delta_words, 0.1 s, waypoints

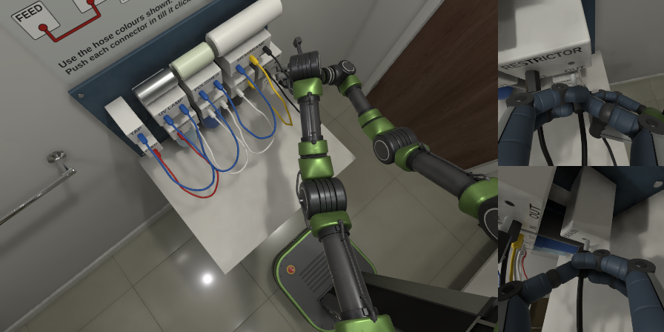R 143 875 584, -96 27 -4, 22 83 51, 0, tips 0 -10 130, 12 -1 128, -12 14 131. L 139 792 580, -38 81 45, 89 18 42, 0, tips 0 8 130, 12 0 128, -12 -15 132. Base. Camera 991, 2 96 29, 100 -2 0

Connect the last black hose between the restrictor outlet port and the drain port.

R left 19 down 7 near 14 ccw 1t500505498i500500500m500486491 L left 1 up 2 away 2 tipaway 1 cw 1 tipleft 1t500495498i500501498m500516490 B501500500
